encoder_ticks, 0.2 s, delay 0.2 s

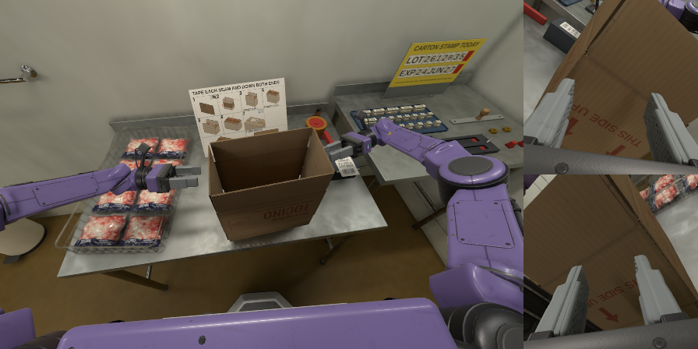R joints 87 41 54 45 57 -128 133, 547 -255 242, -28 95 -14, 86 19 -47, 46. L joints 107 60 38 97 42 -70 97, 486 171 243, 6 -99 -10, -88 -10 47, 68. Torso joints 827. Base. Head -4 54. Camera 124 -5 734, 58 -4 -81, -7 -100 0
3042,2513,2659,2564,2698,593,3563,46,3264,2735,2483,3148,2525,1250,3150,68,827,0,0,2048,2003,2663

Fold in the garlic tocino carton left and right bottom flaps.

3166,2537,2633,2670,2464,607,3260,53,3344,2711,2482,3147,2353,1155,3014,71,827,0,0,2048,2004,2663
